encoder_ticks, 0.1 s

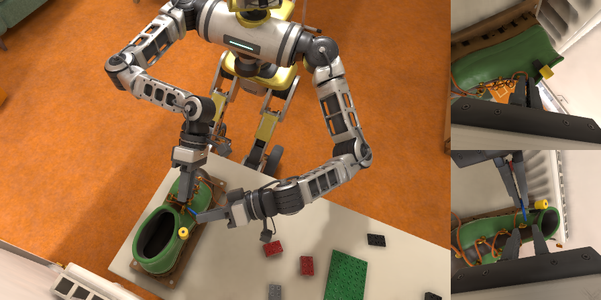R joints 86 9 -77 90 42 -81 -17, 567 61 180, 74 18 -65, 66 1 75, 24. L joints 56 41 -42 87 -84 53 -89, 592 122 161, 46 -79 -41, 67 1 74, 5. Torso joints 236. Base. Camera 793 255 862, -48 -20 -85, -43 90 3
3029,2150,1175,3072,2521,1122,1857,24,2690,2519,1566,3042,1096,2649,1032,5,236,0,0,2048

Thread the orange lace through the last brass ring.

3035,2133,1145,3069,2488,1070,1889,24,2655,2480,1605,2956,1191,2671,869,0,236,0,0,2048
